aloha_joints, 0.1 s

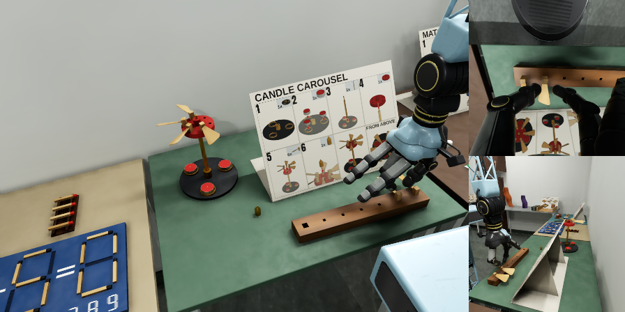R joints 15 32 9 143 -6 6 -95, 439 -32 88, 0 7 -100, -5 100 7, 20, tips 0 -23 176, 30 125 157, 0 21 178, -30 125 157. Torso joints 577. Camera -7 419 653, 76 -9 -64, -20 -97 -10
[0.270, 0.556, 0.149, 2.499, -0.111, 0.106, -1.657, 0.13, 0.000, -0.023, 0.176, 0.030, 0.125, 0.157, 0.000, 0.021, 0.178, -0.030, 0.125, 0.157, 0.577]

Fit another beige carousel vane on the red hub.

[0.263, 0.562, 0.134, 2.502, -0.117, 0.096, -1.656, 0.14, 0.000, -0.023, 0.176, 0.030, 0.124, 0.158, 0.000, 0.021, 0.178, -0.030, 0.125, 0.156, 0.577]
